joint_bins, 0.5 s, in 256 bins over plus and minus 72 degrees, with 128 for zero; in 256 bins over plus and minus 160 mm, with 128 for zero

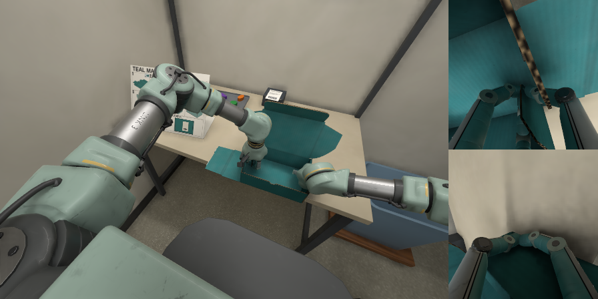R joints 81 24 -112 102 56 -82 -29, 588 -99 21, 64 -2 -77, -68 46 -57, 5, tips 0 -12 144, 6 -3 141, -13 4 143. L joints 94 20 -124 86 104 -64 11, 563 117 16, 17 1 -99, -24 97 -4, 0, tips 0 11 142, 6 -3 143, -4 -3 142. Torso joints 338. Base. Camera 91 33 593, 62 29 -73, 42 -91 0

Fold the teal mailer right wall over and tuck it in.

130 124 125 127 133 124 128 12 128 128 128 128 128 128 128 128 128 128 128 128 128 129 128 127 15 128 128 128 128 128 128 128 128 128 127 128 128 128
